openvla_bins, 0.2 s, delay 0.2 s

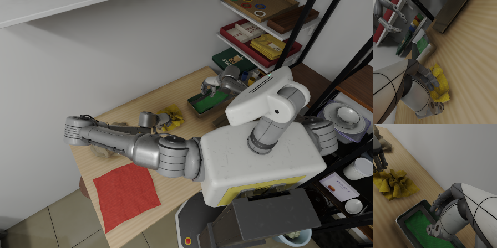R 134 -186 1215, -2 56 83, -80 -50 33, 29, tips 15 28 134, 25 74 136, 7 73 135, -11 74 131. L -142 15 1222, -17 38 91, -80 49 -35, 35, tips 14 -25 134, 25 -76 136, 7 -77 135, -12 -77 132. Base. Camera 1087, 2 -56 -83

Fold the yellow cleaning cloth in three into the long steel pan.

128 128 128 128 128 128 73 128 128 128 128 128 128 128 128 128 128 128 128 126 131 139 129 129 128 87 128 128 128 128 128 128 128 128 128 128 128 128 128 128 128
